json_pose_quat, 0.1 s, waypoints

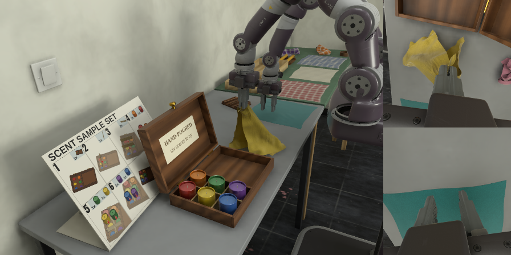R 426 -129 74, 0 1 -100, 100 0 0, 36. L 425 161 203, 2 0 -100, 100 0 2, 2. Base. Camera 16 1147 650, 48 -75 -45, -85 -52 -6
{"right": {"position": [0.426, -0.129, 0.074], "rotation": [0.005, -0.707, -0.707, -0.004], "gripper": 0.036}, "left": {"position": [0.425, 0.161, 0.203], "rotation": [0.005, 0.708, 0.706, 0.008], "gripper": 0.002}, "base": [0.000, 0.000, 0.000]}

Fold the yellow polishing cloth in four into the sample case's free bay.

{"right": {"rotation": [0.006, -0.701, -0.713, -0.005]}, "left": {"position": [0.419, 0.148, 0.221], "rotation": [0.007, 0.708, 0.706, 0.005]}}
